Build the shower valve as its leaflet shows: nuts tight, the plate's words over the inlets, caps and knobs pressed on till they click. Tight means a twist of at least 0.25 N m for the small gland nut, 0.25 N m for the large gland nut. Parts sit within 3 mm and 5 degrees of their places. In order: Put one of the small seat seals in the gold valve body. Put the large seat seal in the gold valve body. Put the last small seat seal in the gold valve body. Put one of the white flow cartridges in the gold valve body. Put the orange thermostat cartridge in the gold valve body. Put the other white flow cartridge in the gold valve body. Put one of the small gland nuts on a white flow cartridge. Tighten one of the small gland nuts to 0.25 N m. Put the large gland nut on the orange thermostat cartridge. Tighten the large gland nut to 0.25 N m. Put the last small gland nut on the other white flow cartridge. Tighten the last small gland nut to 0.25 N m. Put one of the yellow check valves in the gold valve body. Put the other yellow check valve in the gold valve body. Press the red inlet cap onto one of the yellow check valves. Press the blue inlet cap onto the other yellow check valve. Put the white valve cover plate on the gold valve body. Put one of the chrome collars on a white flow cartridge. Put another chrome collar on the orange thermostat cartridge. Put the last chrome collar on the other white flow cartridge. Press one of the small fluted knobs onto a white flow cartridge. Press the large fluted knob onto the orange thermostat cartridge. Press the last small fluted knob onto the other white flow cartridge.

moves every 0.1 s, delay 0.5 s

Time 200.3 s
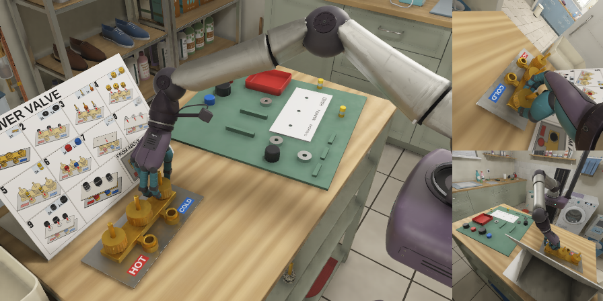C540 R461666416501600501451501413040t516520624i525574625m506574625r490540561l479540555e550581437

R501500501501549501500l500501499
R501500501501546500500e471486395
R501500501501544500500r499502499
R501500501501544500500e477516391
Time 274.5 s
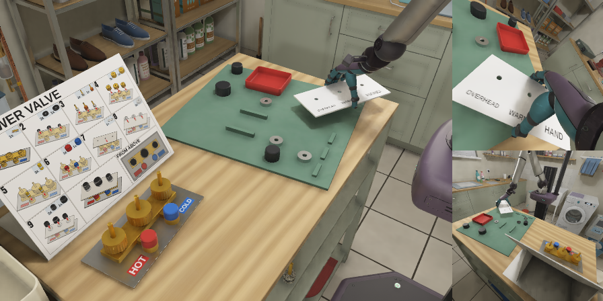C540 R586664511495600498459499591096t515479618i521615620m504615621r488615617l472604602e628534458

R448491455499492501500
R448491455500493500500
R448491455500493500500
R448491455500492501500
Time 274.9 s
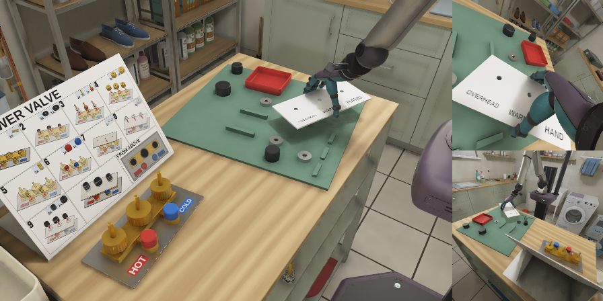C540 R568661495495600498451499587096t515479618i521615620m504615621r488615617l472604602e616530450

R448491455499492501500e473503462
R448492455499492501500e473505459
R448491456500493501500t498513504i500487505m500497501r499496502e474507455
R449491456500493501500e479507466
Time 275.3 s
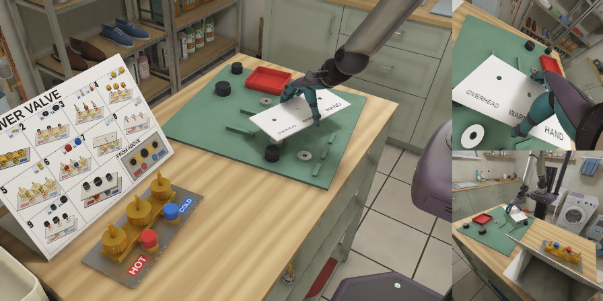C540 R549659479494600496444500583096t515479618i521615620m504615621r488615617l472604602e604529438

R449491456500493501500e485507484
R449491456499492500500t498513504m501497501r500495502e488507500
R449491456499492500500e488509507
R449491456499492500500
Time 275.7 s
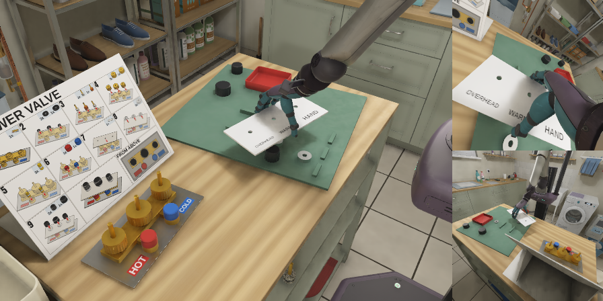C540 R531656463494600495436500577096t515479618i521615620m504615621r488615617l472604602e594530424

R449491455499493501500
R449491455499493501500
R449491456499492501500
R449490456499492501500e475520500
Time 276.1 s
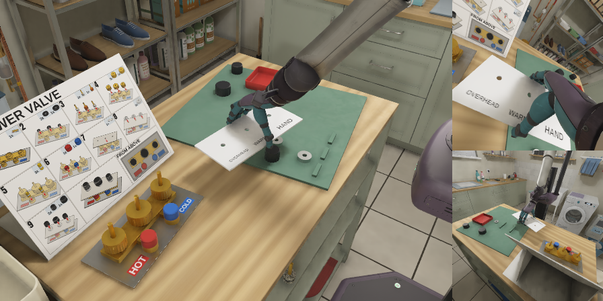C540 R512654448494600495430499571096t515479618i521614620m504615621r487614618l472604602e588532416

R448490456500492501500
R448490455500492501500
R449491455499493501500t498513504r501494502
R449491456499493501500
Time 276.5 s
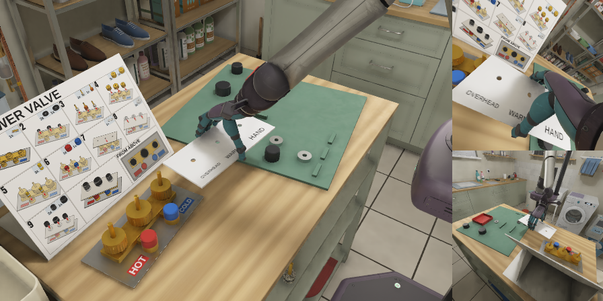C540 R492651430495600493423500564096t515479618i521614620m504615621r487614618l472604602e580538419

R449493457499493501500e469537490
R451497459500492501500e469541486
R463508467500494501500e474537486
R478517480e480530489
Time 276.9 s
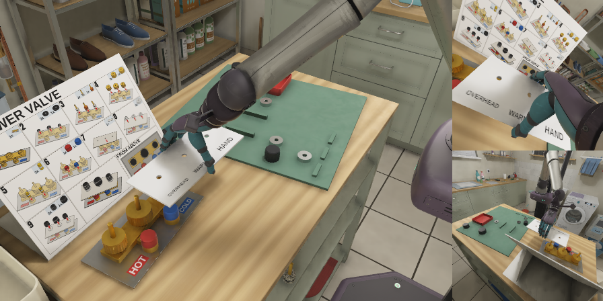C540 R473648414495600493417500556096t515479618i521614620m504615621r487614618l472604602e571546419

R491516492e489518493
hold
hold
hold
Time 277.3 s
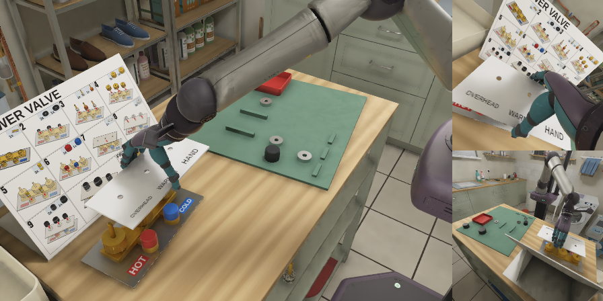C540 R455647399496600491412500548096t515478618i521614620m504615621r488614618l472604602e560560415

hold
hold
R502498501
hold
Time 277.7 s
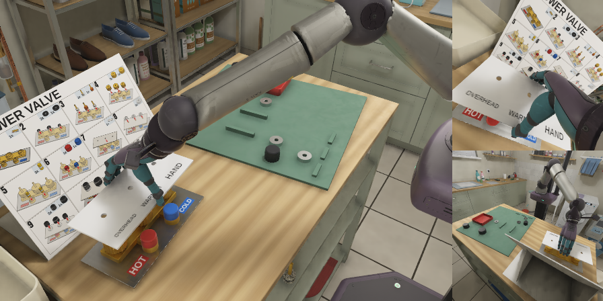C540 R451652396496600491412500547096t515478618i521614620m504615621r488614618l472604602e558564413

R503498501t499513504m500498500r500494502
R502498501
R502498501
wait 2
R506503497499499501500
R510507494498499501500
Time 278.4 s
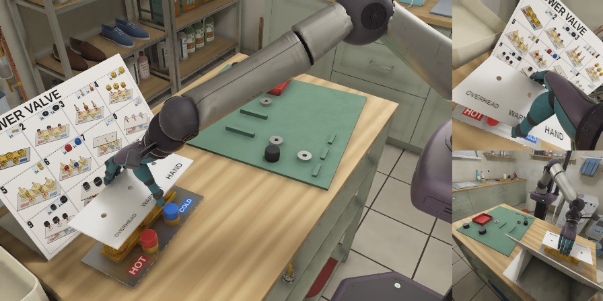C540 R452652396495600491412500547096t515478618i521614620m504615621r488614618l472604602e558563413

R510509494
R506509496499500501500
R503508499
R502508500
R502505500
hold
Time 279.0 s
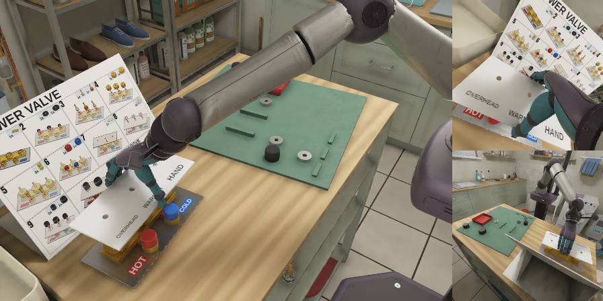C540 R453653395495599490411500546096t515478618i521614620m504615621r488614618l472604602e558563413

R501499500
hold
hold
R502505500
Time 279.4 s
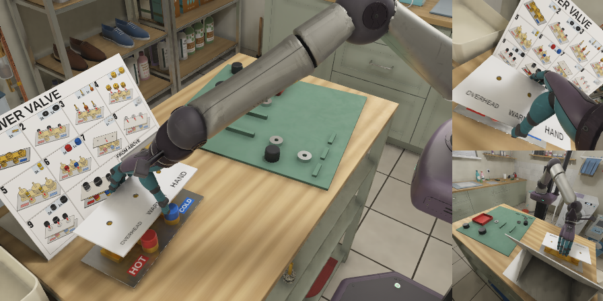C540 R454657394494599489411499546096t515478618i521614620m504615621r488614618l472604602e558563413

R502512500
R502518500
R501518500
R501514500
R501509500
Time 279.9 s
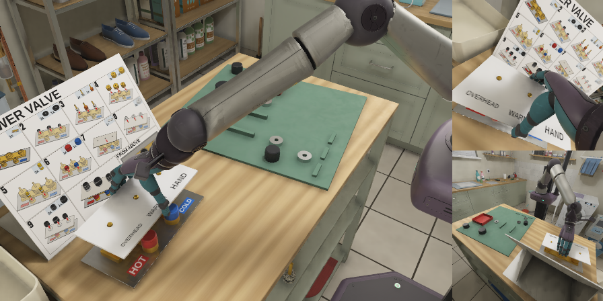C540 R454657394494599489411499546096t515478618i521614620m504615621r488614618l472604602e558564413

R502504500
Rt500514504i498488504r500493502
hold
hold
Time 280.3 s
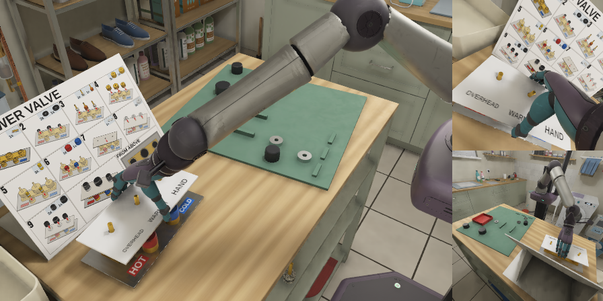C540 R454664394494599489411500546096t515478618i521614620m504615621r488614618l472604602e556567412

hold
hold
Rt499506502i500494502m500499500r500497501
R501499501t499500500i500499500m500499500r500499500
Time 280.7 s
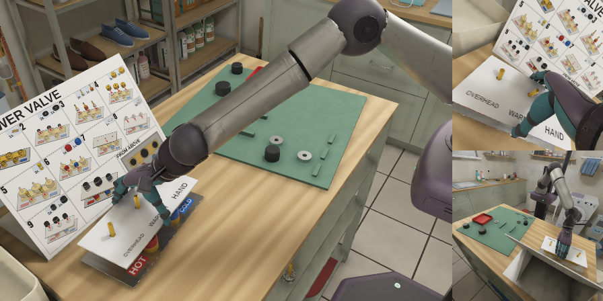C540 R454665394494599490411499546096t515478618i521614620m504615621r488614618l472604602e555568411

Rt499498499i500502499m500502499r500502499l500502499
R501496501t502496497i500504497m500504497r500504497l500505497
R501485500t499493495i500509492m500507494r500510493l500511491e503494499
R501474500t499492493m500507494r500508494
R502476500t498496496i500505496l500507494
R502486500t499500499i500501500m500502499
